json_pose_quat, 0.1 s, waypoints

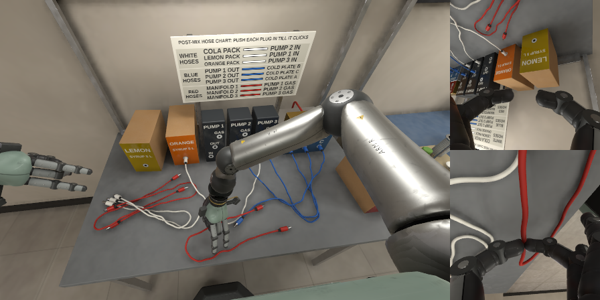R 367 19 61, -24 25 -94, -89 -43 11, 0, tips 0 -10 129, 23 77 146, 0 7 132, -23 77 145. L 492 390 333, 55 -39 -74, 57 82 0, 25, tips 0 22 129, 23 -101 130, 0 -21 130, -23 -101 131. Base. Camera 133 -7 739, 66 -9 -75, -13 -99 0
{"right": {"position": [0.367, 0.019, 0.061], "rotation": [0.042, -0.828, 0.531, 0.172], "gripper": 0.000, "thumb": [0.000, -0.010, 0.129], "index": [0.023, 0.077, 0.146], "middle": [0.000, 0.007, 0.132], "ring": [-0.023, 0.077, 0.145]}, "left": {"position": [0.492, 0.390, 0.333], "rotation": [0.342, 0.281, 0.890, -0.110], "gripper": 0.025, "thumb": [0.000, 0.022, 0.129], "index": [0.023, -0.101, 0.130], "middle": [0.000, -0.021, 0.130], "ring": [-0.023, -0.101, 0.131]}, "base": [0.000, 0.000, 0.000]}

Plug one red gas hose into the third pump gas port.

{"right": {"position": [0.367, 0.034, 0.089], "rotation": [0.041, -0.811, 0.557, 0.173], "thumb": [0.000, 0.000, 0.122], "index": [0.023, 0.077, 0.145], "middle": [0.000, -0.012, 0.119], "ring": [-0.023, 0.076, 0.146]}, "left": {"rotation": [0.341, 0.280, 0.891, -0.109], "gripper": 0.026, "thumb": [0.000, 0.023, 0.129], "index": [0.023, -0.102, 0.129], "ring": [-0.023, -0.104, 0.128]}, "base": [0.000, -0.001, 0.000]}
